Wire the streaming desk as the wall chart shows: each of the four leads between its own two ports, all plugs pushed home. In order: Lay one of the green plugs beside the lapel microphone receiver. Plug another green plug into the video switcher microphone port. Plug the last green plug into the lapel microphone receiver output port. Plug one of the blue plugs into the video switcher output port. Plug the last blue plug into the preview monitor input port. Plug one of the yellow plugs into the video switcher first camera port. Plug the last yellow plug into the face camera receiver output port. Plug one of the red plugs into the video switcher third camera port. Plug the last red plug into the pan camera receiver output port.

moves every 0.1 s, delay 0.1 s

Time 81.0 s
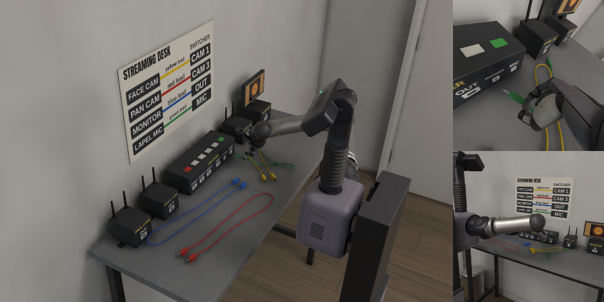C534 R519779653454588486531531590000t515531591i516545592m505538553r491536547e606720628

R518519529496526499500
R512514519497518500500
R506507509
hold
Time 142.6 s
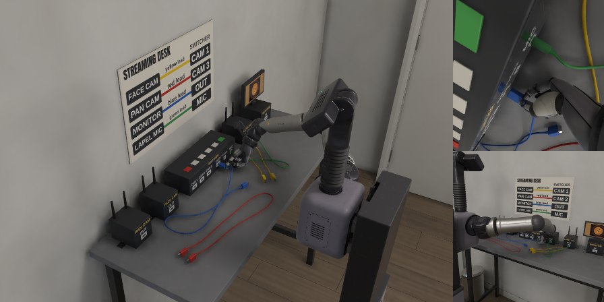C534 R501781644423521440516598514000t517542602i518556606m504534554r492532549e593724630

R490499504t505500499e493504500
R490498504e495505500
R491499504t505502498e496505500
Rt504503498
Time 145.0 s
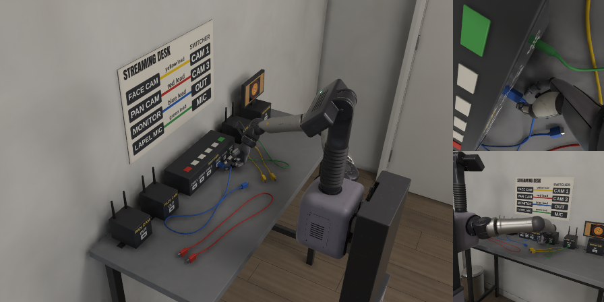C534 R500781644423521440516598514003t518534604i518567605m504534554r492532549e593725630

R507497504
R514495509501500499500
R520491510507498497500
R523487506513496493500
R523482499520493490500
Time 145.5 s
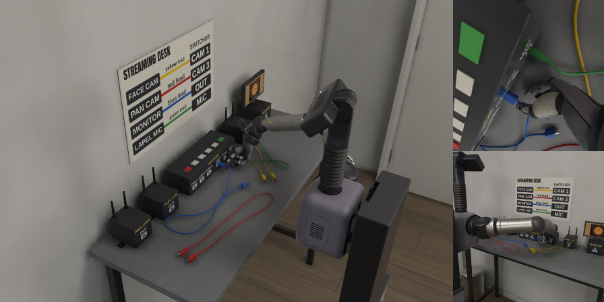C534 R504779647423524440517597517004t518534604i518567605m504534554r492532549e596725630

R523479495525491487500
R522478493528491486500
R521479492529493486500
R519481491526498487500
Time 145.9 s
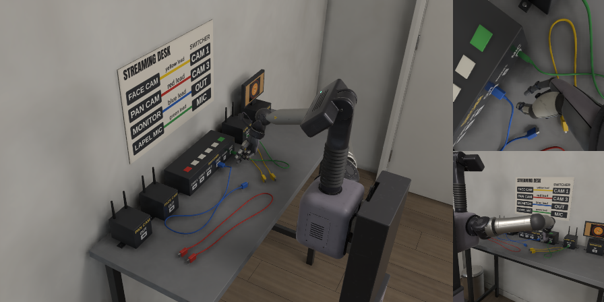C534 R512774646434550444527586544004t518534604i518567605m504534554r492532549e603720628

R515484488523503488500
R510488484517511489500
R504491481513519491500
R500495478510526493500
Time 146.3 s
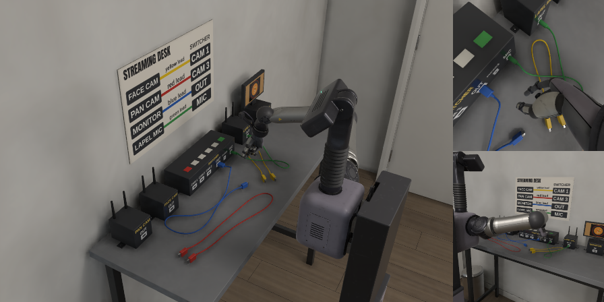C534 R519769643442574466543563565004t518534604i518567605m504534554r492532549e607715626

R497497477507530495500
R496500476506533496500
R495501476505534496500
R494502476505534495500
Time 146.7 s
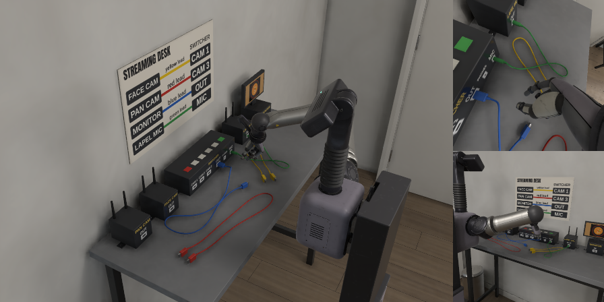C534 R518768637440580490565555553004t518534604i518567605m504534554r492532549e602709625

R494503476504533494500
R494504476503533494500
R494505476503533494500
R493505476502533494500
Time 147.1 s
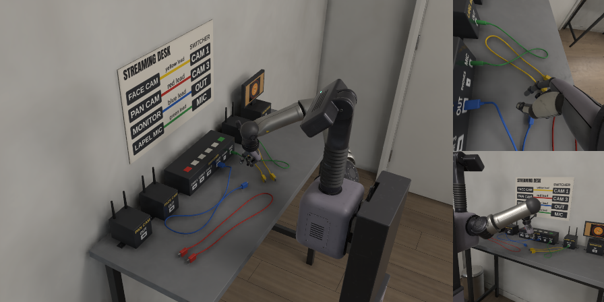C534 R516769630448583518584548525004t518534604i518567605m504534554r492532549e589701622

R493505477502533493500
R493507477501533493500
R492508478501533493500
R492509478500533493500
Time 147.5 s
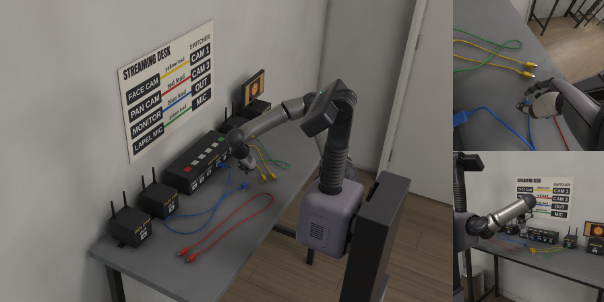C534 R514772622469586540591540485004t518534604i518567605m504534554r492532549e570697616

R493510478499533493500
R493511478499533494500
R493510480499531494500
R495507486499522496500
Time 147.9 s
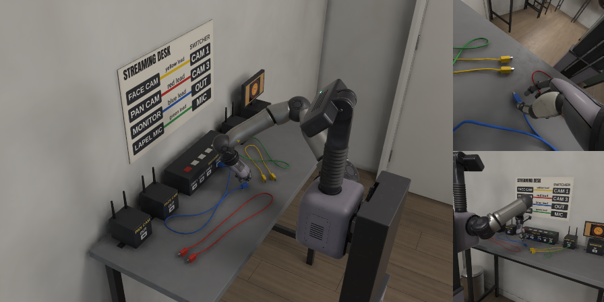C534 R513775615491588547582533454004t518534604i518567605m504534554r492532549e561700614

hold
hold
hold
hold
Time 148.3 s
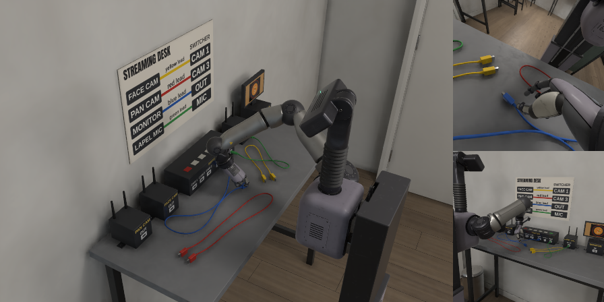C534 R512777612503589546573530438004t518534604i518567605m504534554r492532549e557702612

hold
R500499499500500500500t499492500i500495500
hold
Rt499491500i500495500
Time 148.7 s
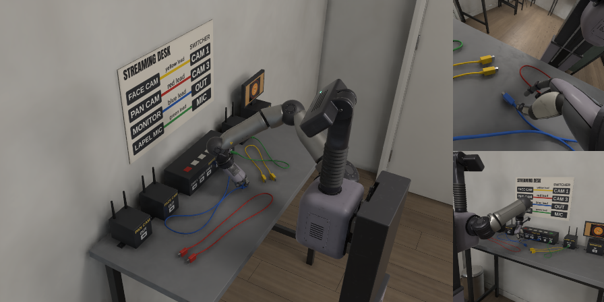C534 R512777612503589546573530438006t517531604i518565605m504534554r492532549e557702612

Rt499494500i500495500
Ri500495500
Ri499495500
hold
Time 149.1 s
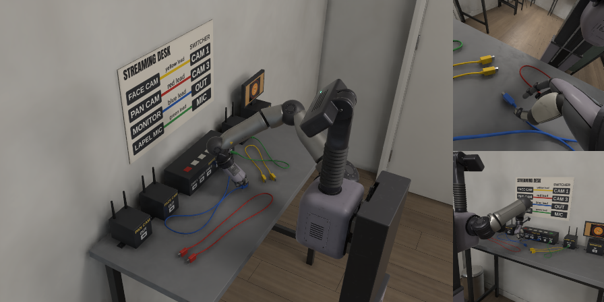C534 R512777612503589546573529438010t516523604i518558605m504534554r492532549e557702612

Ri500498500
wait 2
R505503503
R509506508
R512509511
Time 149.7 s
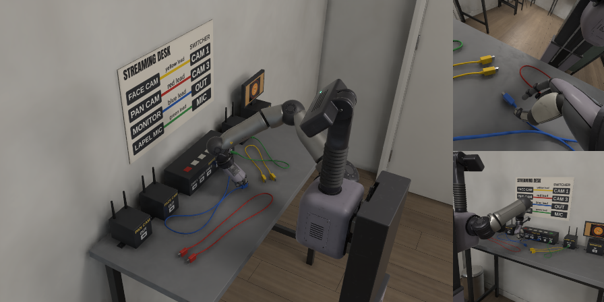C534 R513778613503589546573529438009t516523604i518556605m504534554r492532549e558702613

R511510511
R508512507
R504513503
R501513500
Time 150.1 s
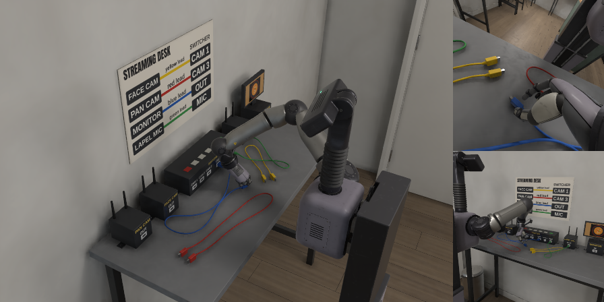C534 R516781616503589546573529438009t516523604i518556605m504534554r492532549e560703615

R500512499
R500508499
hold
hold
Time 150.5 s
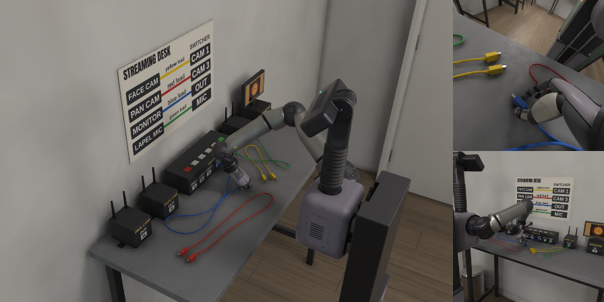C534 R516786617503589546573529438009t516523604i518556605m504534554r492532549e559705615

hold
Rt500505500i500496500
Rt499508500
Ri500496500
Ri500496500
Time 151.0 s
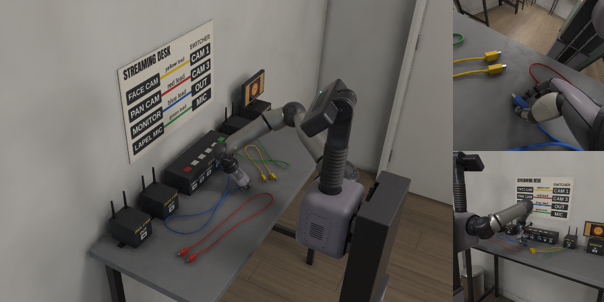C534 R516786617503589546573529438003t516528605i518553605m504534554r492532549e559705615

Rt500506500i500496500
Rt500509499i500496500
Rt500511498i500496500
Rt500512497
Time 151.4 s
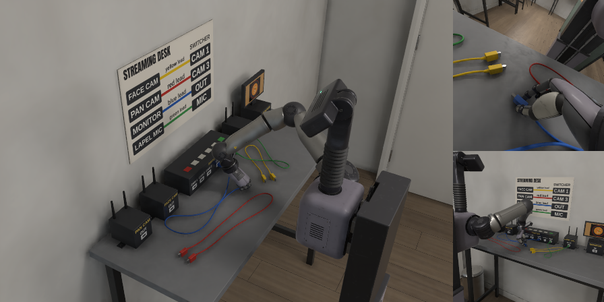C534 R516786617503589546573530438000t516531605i518552607m504534554r492532549e559705615

Rt500511496i500494499
Rt500506498
hold
hold
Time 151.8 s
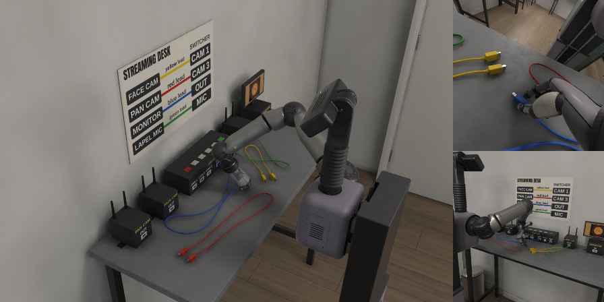C534 R516786617503589546573530438000t516533605i519554607m504534554r492532549e559705615

R500493499500497500500
R500486499500494500500
R500485498500485500500
R500489497500476500500t501498499
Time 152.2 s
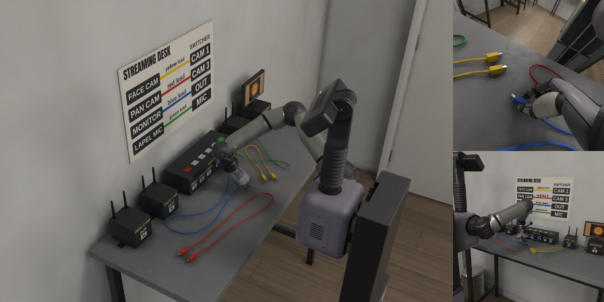C534 R516784617502589546575529440000t515532605i519553607m504534554r492532549e559704615

R500494496500469500500t502497499
R499495497500467500500t503498499
R499496497500467500500t504501499
R499496498500466500500t503505499i500496499
